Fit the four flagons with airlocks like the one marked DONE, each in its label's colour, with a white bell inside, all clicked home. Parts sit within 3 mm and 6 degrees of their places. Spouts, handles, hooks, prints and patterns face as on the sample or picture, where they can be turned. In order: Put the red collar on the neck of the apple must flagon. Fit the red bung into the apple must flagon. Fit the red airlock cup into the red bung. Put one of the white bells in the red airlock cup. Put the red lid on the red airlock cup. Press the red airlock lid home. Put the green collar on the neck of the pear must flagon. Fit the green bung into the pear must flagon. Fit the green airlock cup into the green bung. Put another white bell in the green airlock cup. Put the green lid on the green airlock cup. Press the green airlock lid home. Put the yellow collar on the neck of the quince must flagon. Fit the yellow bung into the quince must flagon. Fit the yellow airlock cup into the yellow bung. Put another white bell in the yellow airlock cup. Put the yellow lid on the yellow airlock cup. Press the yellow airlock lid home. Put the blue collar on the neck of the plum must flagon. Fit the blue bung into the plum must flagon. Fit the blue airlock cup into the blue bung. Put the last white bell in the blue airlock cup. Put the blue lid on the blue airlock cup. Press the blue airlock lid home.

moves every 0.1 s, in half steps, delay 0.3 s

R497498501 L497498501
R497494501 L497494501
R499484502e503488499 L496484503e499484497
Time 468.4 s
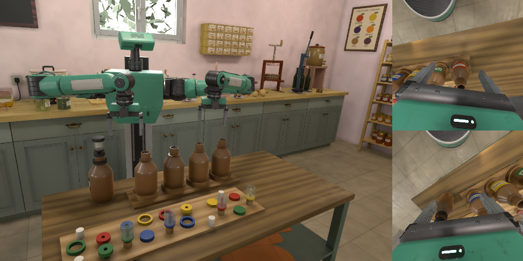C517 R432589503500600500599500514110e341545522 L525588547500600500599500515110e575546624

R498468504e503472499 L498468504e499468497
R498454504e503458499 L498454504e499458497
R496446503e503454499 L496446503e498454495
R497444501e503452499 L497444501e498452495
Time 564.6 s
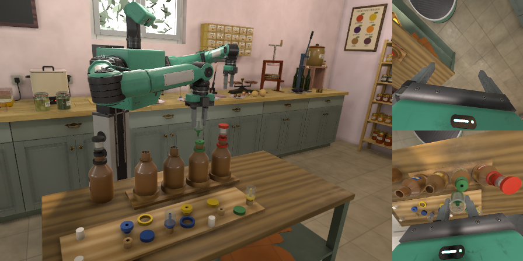C517 R509576506499600499586501552036e436532450 L553555647500600500542500591110e517516730

R496504498
hold
hold
hold
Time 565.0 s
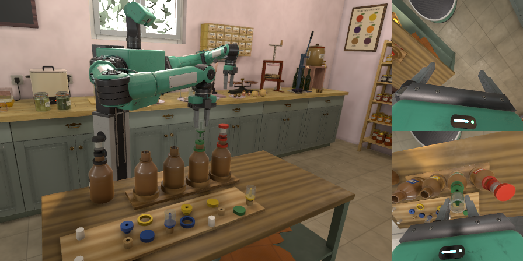C517 R510579508500600500586500552036e438533451 L553555646500600500542500591110e517516730

hold
hold
R496500498
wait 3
R496504500501500498500
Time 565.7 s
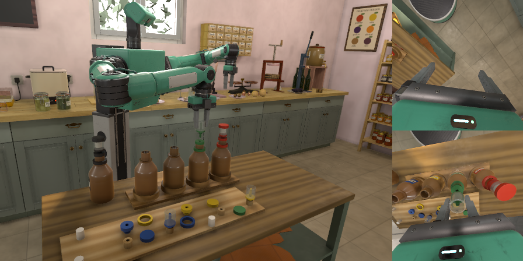C517 R510579508500600500586500552036e438533451 L553555647500600500542500591110e517516730

R496510500502500496500
R497514501
R498516499
R498518499
R498518499
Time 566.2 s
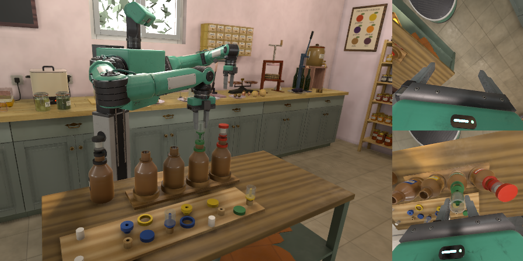C517 R510581508501600500586499552036e437534450 L553555647500600500542500591110e517516730

R497518501
R498518499
R498514499
R498510499
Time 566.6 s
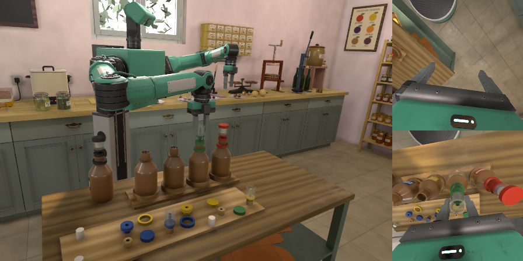C517 R510585508501600500586499552036e437536450 L553555647500600500542500591110e517516730

hold
hold
R498510499
R498516499e500500500
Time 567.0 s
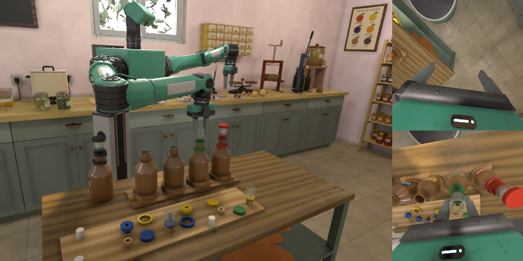C517 R510587508501600500586499552036e436537450 L553555647500600500542500591110e517516730

R498522499
R498528499
hold
R498528499
hold
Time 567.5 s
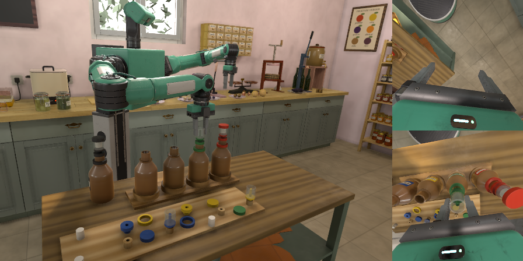C517 R510588508501600500586499552036e437537450 L553555647500600500542500591110e517515730

hold
R498520499
R498512499
R496506498
R496502498500500500518
hold
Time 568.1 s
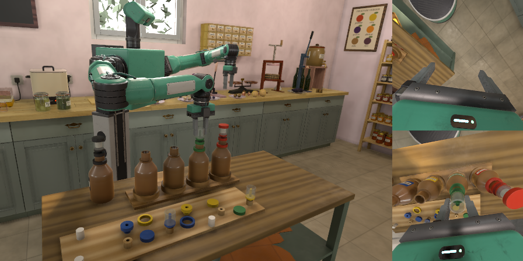C517 R510588508501600500586499552036e437537450 L553555647500600500542500591110e517515730

R497500501
hold
R497494501
R498482499
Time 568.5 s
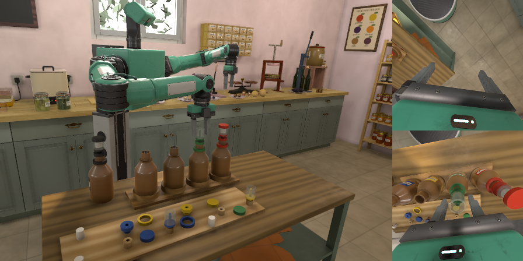C517 R510588508500600500586500552054e437537450 L553555646500600500541500591110e517515730

R496466498
R498446495
R499436484498500499489
R504452455
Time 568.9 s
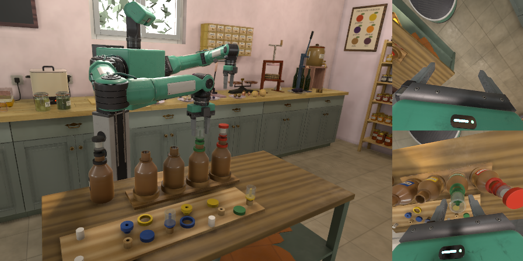C517 R510586508501600500586499552054e437535450 L553555647500600500542500591110e517515730

R509484422500500500500
R512514401
R514532393
R513544395
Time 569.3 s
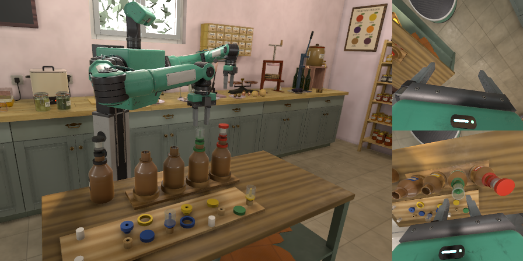C517 R511575502501600499586499552043e433531449 L553555647500600500542500591110e517515730

R514550398
R513554400
R514556402e494512499
R512562406
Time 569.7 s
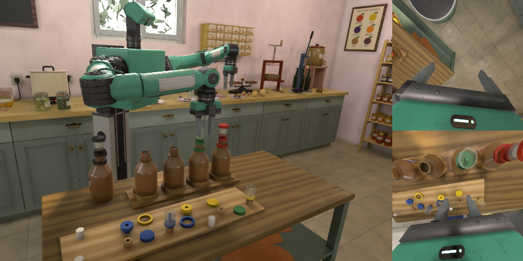C517 R514583480500600500586499552043e426535446 L553555646500600500542500591110e517515730

R511564408498500499500
R511570412
R512574415
R513580422
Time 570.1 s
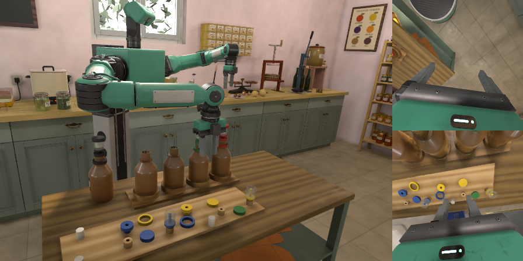C517 R517596459500600500585500552043e424538446 L553555646500600500542500591110e517515730

R511586430498500499500
R507588448
R505584467
R503566484
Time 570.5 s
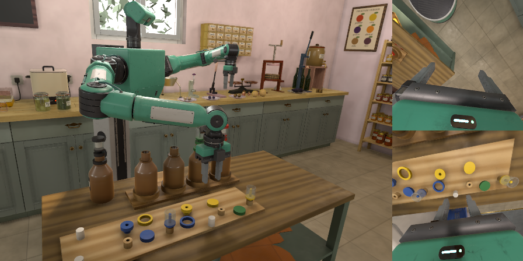C517 R519612441500600500585500552043e427544448 L553555646500600500542500591110e517515730

R502548496
R500528500
R499514502
R497504501500500500500
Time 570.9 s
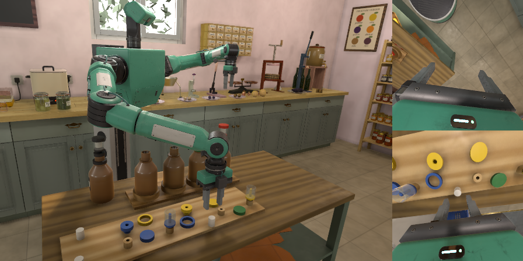C517 R520628434500600499585501552043e431551451 L553555646500600500542500591110e517515730

hold
hold
R499498502
hold
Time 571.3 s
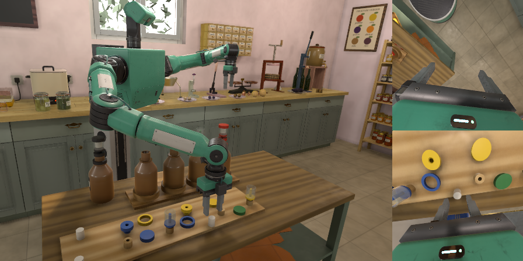C517 R520631434500600499585501552043e431552451 L553555646500600500542500591110e517515730

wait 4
R499498502
hold
hold
hold
R497512501
R496526503
R496528503
R498520499
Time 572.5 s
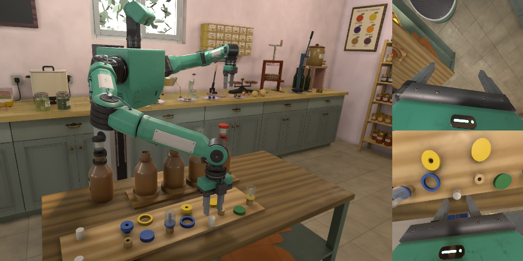C517 R520632434500600499585501552043e432552451 L553555646500600500542500591110e517515730

R498512499
R497506501
hold
hold
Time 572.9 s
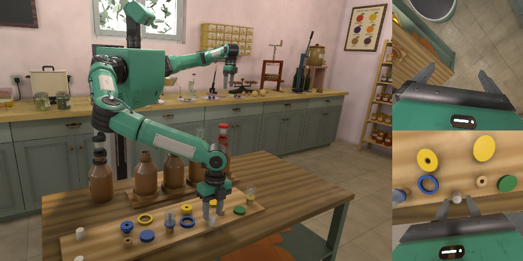C517 R520637435500600499585501552043e433554452 L553555646500600500542500591110e517515730

R497498501500500500474
hold
hold
hold
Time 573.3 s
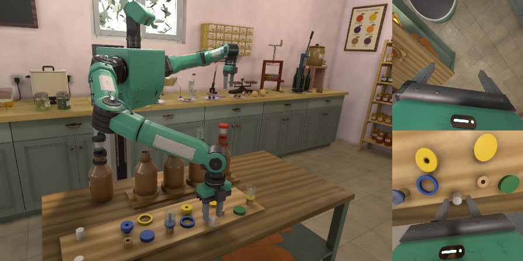C517 R520638435500600499585501552035e433555452 L553555646500600500542500591110e517515730

hold
R500496500
R500486500
R497474501
R496452505
R496424509
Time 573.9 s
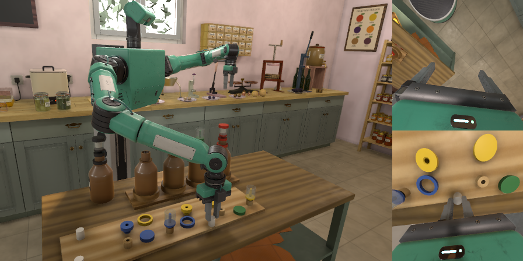C517 R520637435500600499585501552022e433554452 L553555646500600500542500591110e517515730

R496404522
R493400539
R490404553
R488408561e487460489
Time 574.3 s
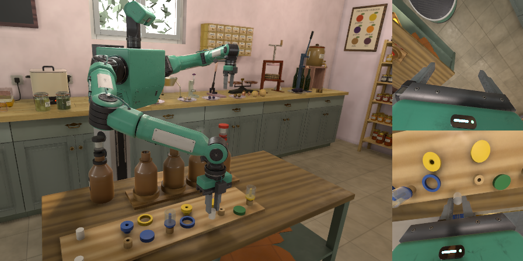C517 R520626436500600499585501552022e429548449 L553555646500600500542500591110e517515730

R488412572
R487418578
R487422582
R486426584
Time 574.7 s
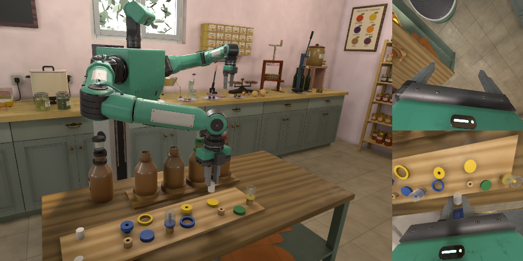C517 R518606447500600499585500552022e425540447 L553555646500600500542500591110e517515730

R485430586
R486432589
R484436592
R484438594
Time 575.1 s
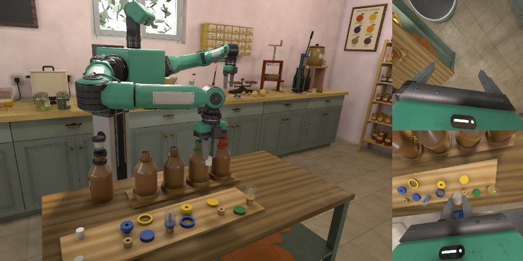C517 R516590465500600499586500552022e425535446 L553555646500600500542500591110e517515730

R484442594
R484444597
R485454595
R485464586e541482515
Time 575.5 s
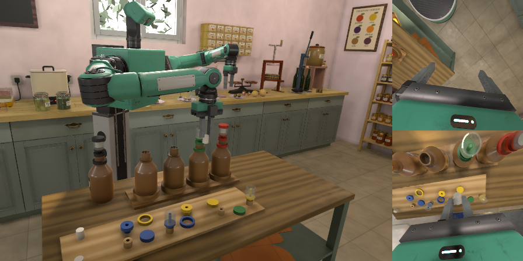C517 R513576484500600499586500552022e429531447 L553555646500600500542500591110e517515730

R487484569e534488512
R491504547
R495516524
R496512509
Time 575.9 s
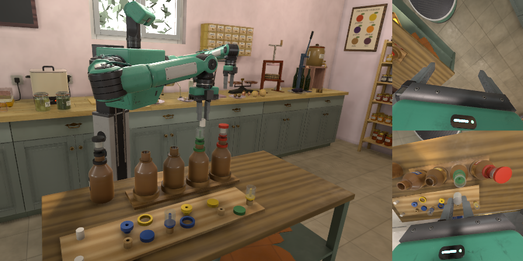C517 R511567503500600499586500552022e437527450 L553555647500600500542500591110e517515730

R497508501
hold
hold
hold
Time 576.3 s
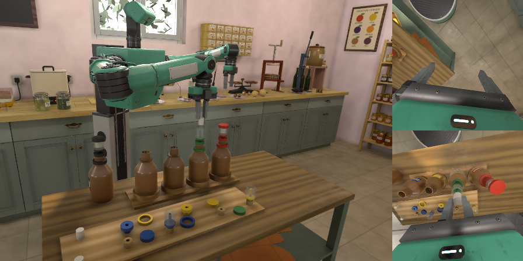C517 R510570508500600500586500552022e438529451 L553555647500600500542500591110e517515730

R496504500
R496510500
R497516501
R498518499
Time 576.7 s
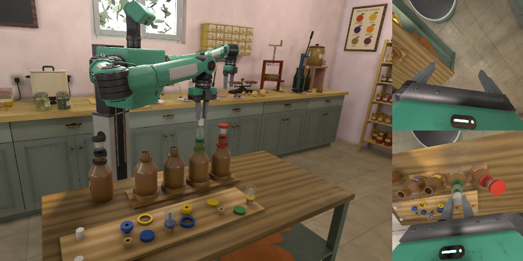C517 R510571508500600500586500552022e438529451 L553555647500600500542500591110e517515730

R498520499
R498522499
R497524501
R496524500
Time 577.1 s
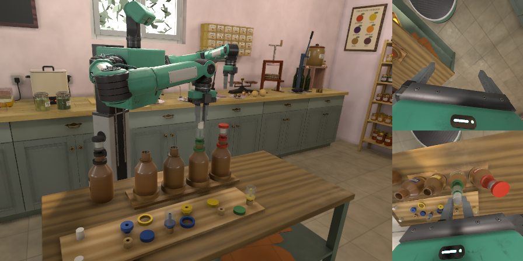C517 R510575508500600500586500552022e438531451 L553555647500600500542500591110e517515730

R498518499
R498510499
hold
hold
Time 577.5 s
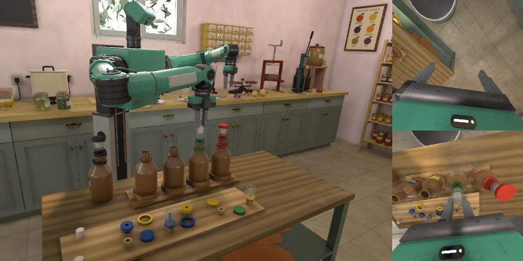C517 R510580508500600500586500552022e438533451 L553555647500600500542500591110e517515730

hold
R498498499500500500518
hold
hold
hold
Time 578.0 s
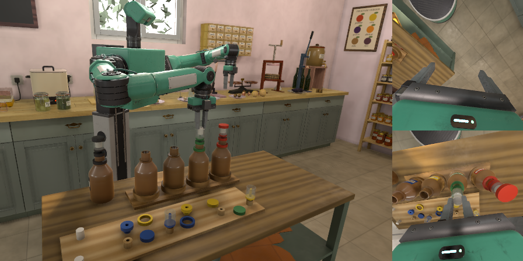C517 R510580508500600500586500552023e438533451 L553555647500600500542500591110e517515730

R497490501
R498476499
R506468487
R521472466500502500500
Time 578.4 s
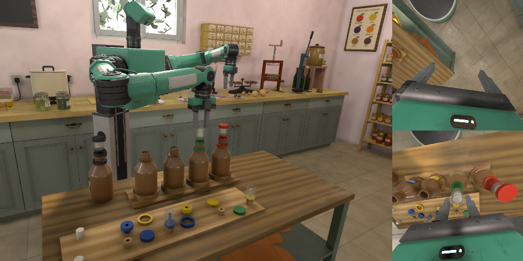C517 R510580508500600500586500552040e438533451 L553555647500600500542500591110e517515730

R536492444500506500525
R549520426500510500500
R555544418500512500500
R558556417498514499500
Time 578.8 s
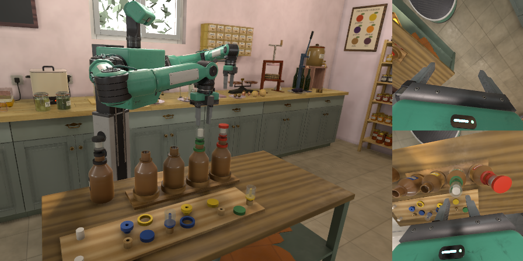C517 R515575502500600500586500550041e438531451 L553555647500600500542500591110e517515730

R556562420499514497500
R552566423499516497500e522518510
R550570424499516497500e524522514
R550572429498516499500
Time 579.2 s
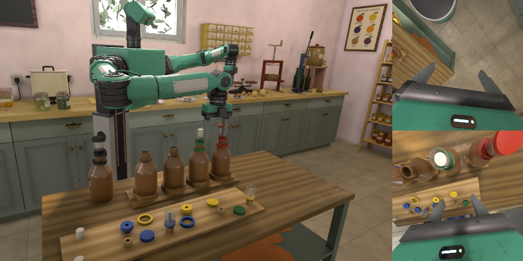C517 R527586485499600500591501542065e440536452 L553555646500600500542500591110e517515730

R548576432498518499500
R545582433498516499500
R543586439499514497500
R538592443499514497500
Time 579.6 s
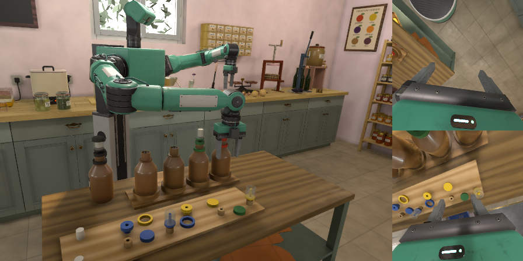C517 R537602469499600500595501530065e446541455 L553555647500600500542500591110e517515730

R531594453498510499500
R523592467498506499500
R513580482
R504560491499502497500
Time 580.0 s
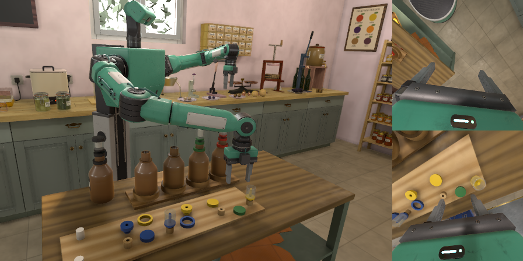C517 R546621457499600500598501521065e454549462 L553555646500600500542500591110e516515730

R499538497
R497520501
R499508502
hold
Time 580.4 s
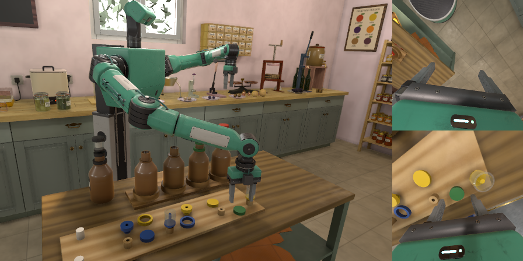C517 R547634454500600499598501520065e458555467 L553555647500600500542500591110e516515730

hold
R497498501
hold
hold
R496514500
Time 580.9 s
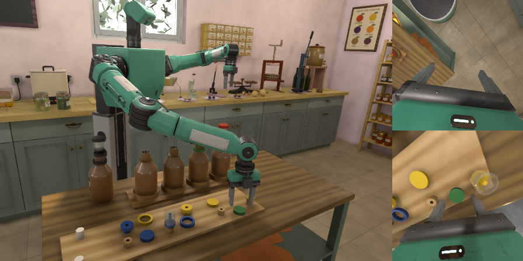C517 R548636455500600499598500520065e458556467 L553555647500600500542500591110e516515730

R496528500
R496532500
R496526500
R496518500
R497510501
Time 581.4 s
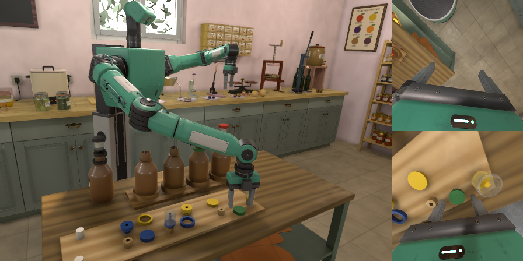C517 R547640455500600499598500520065e459558469 L553555647500600500542500591110e516515730

R499502502500500500500
hold
hold
R496498498500500500460
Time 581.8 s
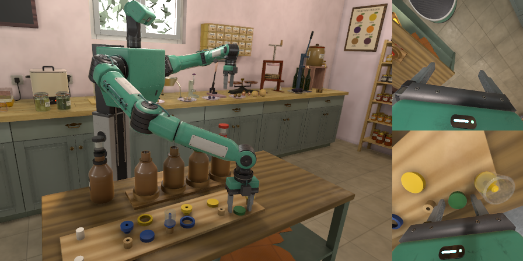C517 R547643455500600499598500520065e459560470 L553555647500600500542500591110e516515730

R496498498500500500460
R497498501500500500460
R497498501500500500460
R497498501500500500490
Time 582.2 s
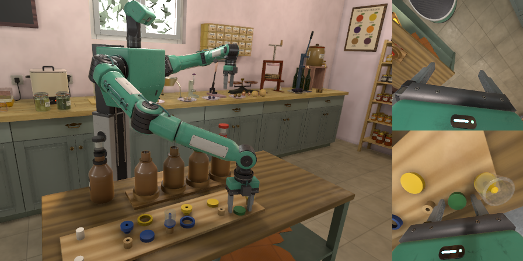C517 R547643455500600499598501520054e460560470 L553555647500600500542500591110e516515730

R498496499500500500490
R498492499500500500490
R497478501
R495460502
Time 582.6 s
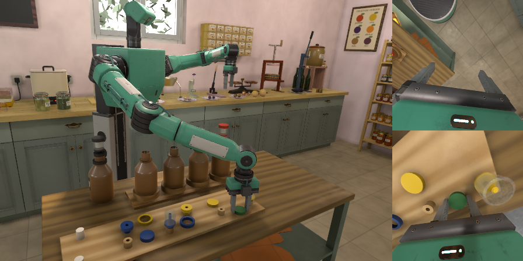C517 R547643455499600499598501520044e460560470 L553555647500600500542500591110e516515730

R493430505501498498500
R488406512501494498500
R479394525500490500500
R468394538499488502500
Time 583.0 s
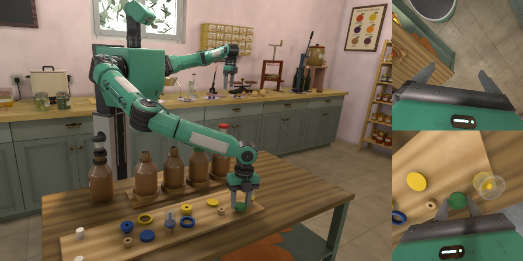C517 R547635455500600499598500520044e457556467 L553555647500600500542500591110e516515730

R461398548502488501500
R458404555502486501500
R454410562502484501500
R451414565501484503500
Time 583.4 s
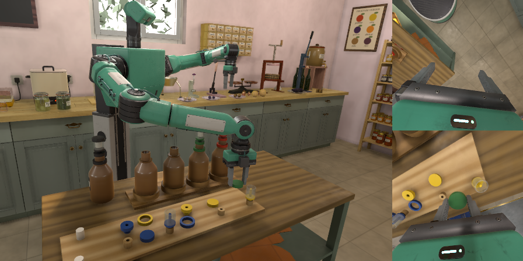C517 R542613462500600499596500528044e449546458 L553555647500600500542500591110e516515730

R449416569502484501500
R447420572502484501500
R447424574502484501500
R444428575501486503500
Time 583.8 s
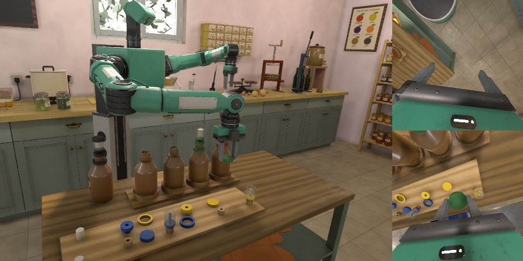C517 R532595476501600499592500539044e442539453 L553555647500600500542500591110e517515730

R442432579501488503500
R442436579500488500500
R443446577502490501500e501474498 Le504502497
R448458571
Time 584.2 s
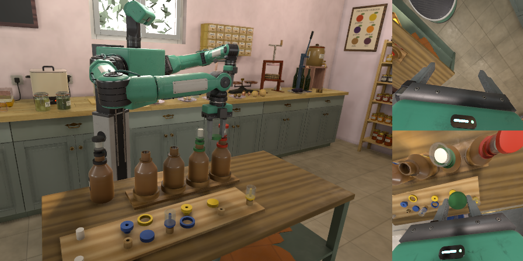C517 R521580492500600499588500548044e438533451 L553555647500600500542500591110e517515730

R461484554
R476506535
R488516516
R495512506
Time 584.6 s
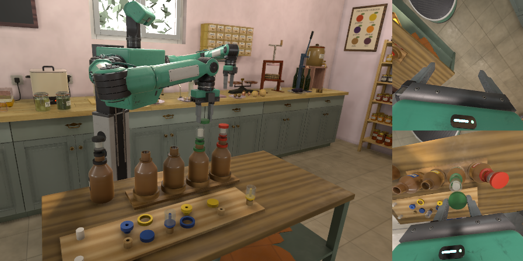C517 R511571506500600499586500552044e438529450 L553555647500600500542500591110e517515730

hold
R497500501
hold
hold
